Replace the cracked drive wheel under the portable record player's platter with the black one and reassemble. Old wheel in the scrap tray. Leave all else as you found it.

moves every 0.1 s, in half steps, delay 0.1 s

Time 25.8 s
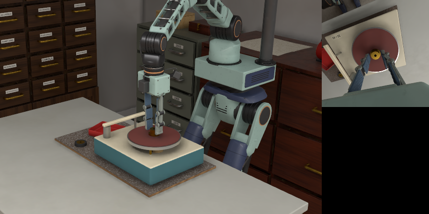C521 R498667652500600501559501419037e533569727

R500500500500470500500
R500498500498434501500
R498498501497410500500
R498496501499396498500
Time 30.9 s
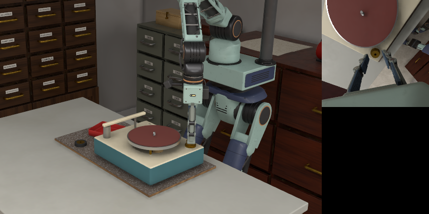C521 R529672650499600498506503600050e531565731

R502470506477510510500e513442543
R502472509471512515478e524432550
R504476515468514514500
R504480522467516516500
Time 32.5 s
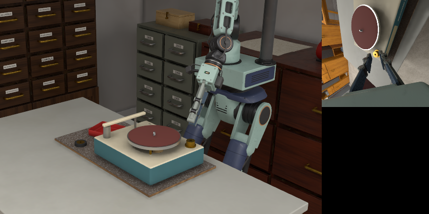C521 R532665664464577447521562575028e567537748

R502504516482508506500
R501508524474512512500
R500510530468514514500
R500512530465514514500
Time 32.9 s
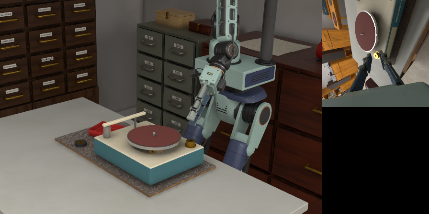C521 R532666669454563438521576562028e564540744

R498514530467516513500
R496516528468516514500
R492516526467516516500
R491518527467516516500
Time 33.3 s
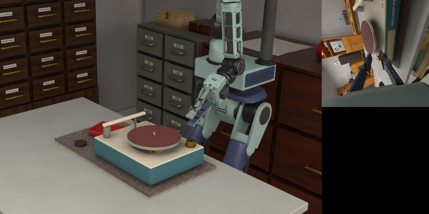C521 R532669674442544431518589542028e564549733

R487518525468516517500
R485520519468516517500
R483518511468514514500
R482512499473514514500e524584459
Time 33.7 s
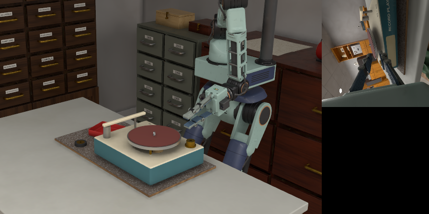C521 R530673679431520430511598517028e568570715

R481506492480510510500e532556476
R485504487e525524490
R486500488e510504500
R491500495500500500500e503498500
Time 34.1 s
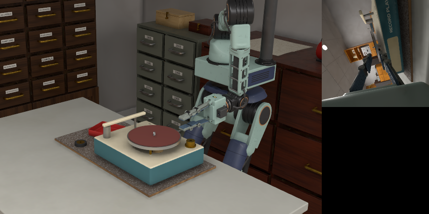C521 R526674677426507433505600505028e573583709

R496500495
hold
hold
hold
R495504494
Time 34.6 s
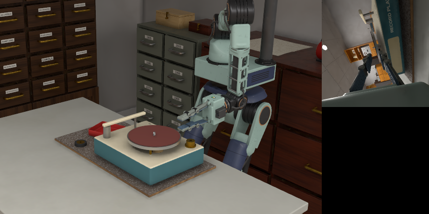C521 R525674676426507433505600505028e573583709

R489506486
R484508479
R483506478
R482504476
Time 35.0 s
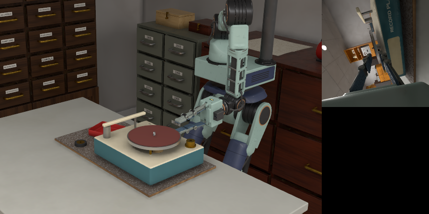C521 R522676672426507433505600505028e572584709

R478502479
R477500480
R477498480
R483498481500500500500
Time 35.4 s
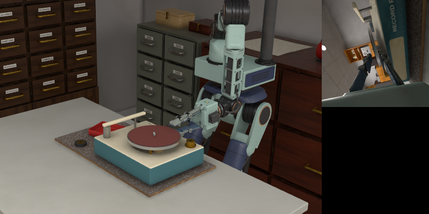C521 R518676668426507433505600505028e570584709

R485500484
R490502490
hold
hold
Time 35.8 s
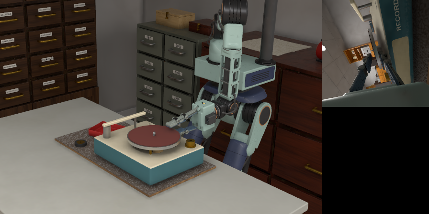C521 R515676665426507433505600505028e568583709

R500498500500500500472
hold
hold
hold
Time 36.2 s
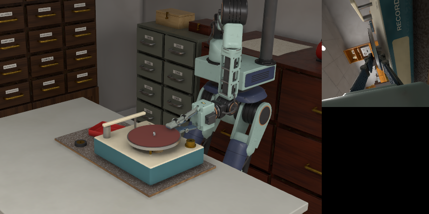C521 R515676665426507433505600505013e568583709

hold
hold
hold
hold
R501500502497500502500
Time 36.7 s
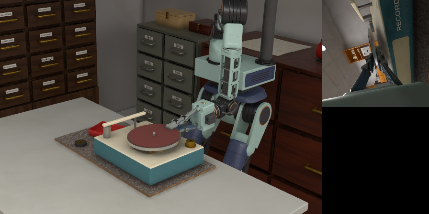C521 R515676665426507433505600505012e568583709

R501500502493500508500
R501498502490502510500
R500490500490502510500
R500478500
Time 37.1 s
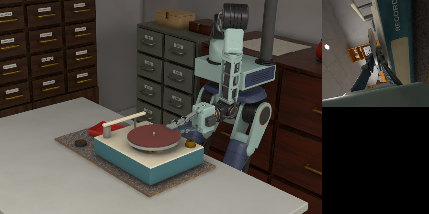C521 R515676665426500433500600500012e569588708

R500466500
R500464500
R503462500495500504500
R518464497496498505500
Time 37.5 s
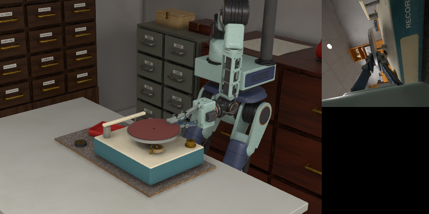C521 R515669665426499433500600500012e569582710

R538470491496496505500
R567482481497494502500
R587494476497494502500
R602500472497494502500
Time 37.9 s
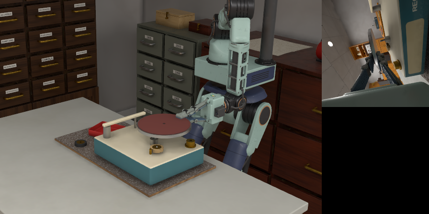C521 R525665662428499431499600499012e573579711

R603502473497492502500
R603502473497492502500
R605502472498492504500
R603502473498490504500
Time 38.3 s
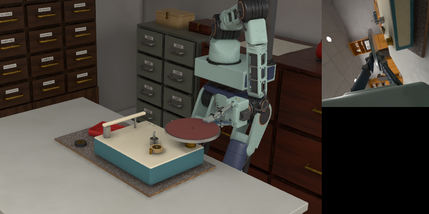C521 R550666655431498428498600499012e587581711

R605502472498490501500
R603508473498492501500
R602520475497492502500
R584546478497492502500
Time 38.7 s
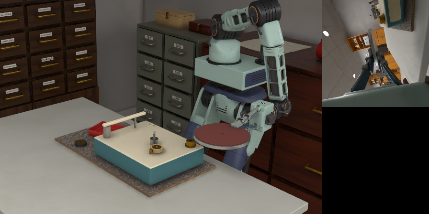C521 R573669649435498424498600499012e598586712

R563572484497492502500
R535590493498492501500e523590487
R514596499498492501500e511590489
R501584502498494501500e507582492
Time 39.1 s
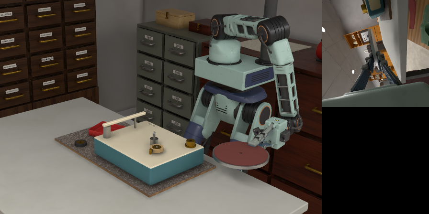C521 R582687646439498421498600498012e604604710

R498564501
R498546501
R498534501
R498516501
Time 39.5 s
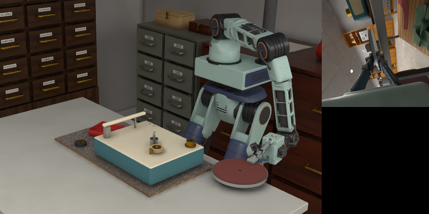C521 R582699646440498420499600498012e605614709

hold
hold
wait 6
R500498500
R500504500
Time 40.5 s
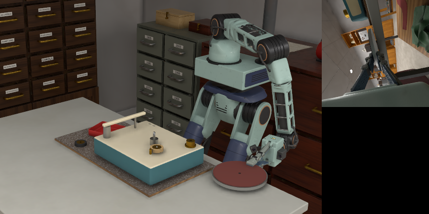C521 R582700646440498420499600499012e605616709

R500508500
R501508502
R500506500
R498508501497500502500
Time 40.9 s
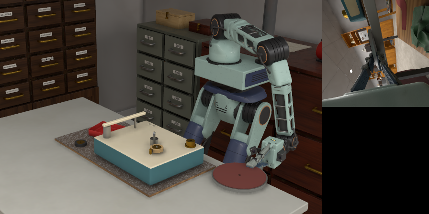C521 R582702646440498420499600499012e605618710

R498510501
R500512503
R500498500
R500498500500500500500
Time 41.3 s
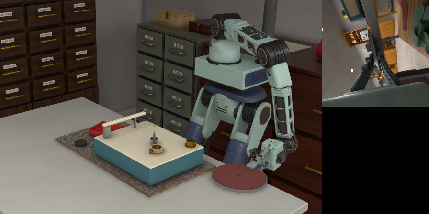C521 R582703646441495420497600497012e606620710

hold
hold
hold
hold
R498500501502500499523
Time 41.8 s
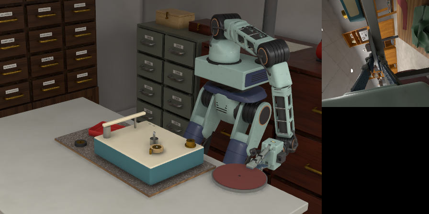C521 R582703646441497420498600498012e606620710

hold
hold
R501502502
hold
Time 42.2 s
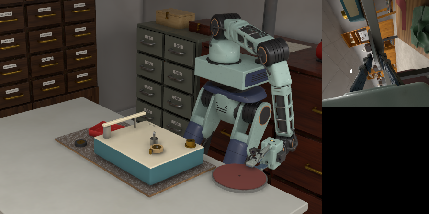C521 R582703646441498420498600498032e605619710

hold
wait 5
R500502500
hold
hold
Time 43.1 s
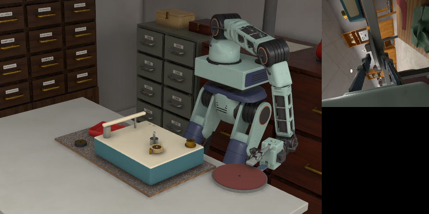C521 R582703647441497420498600498035e606619710

hold
R507498509
R517500522
R526500533e527496512
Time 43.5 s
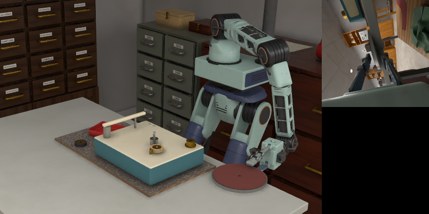C521 R583703648441497420498600498035e607619710

R528498539503500500523e542494518
R525486539508496504500e534472514
R519472531515490506500
R507446512522486508500
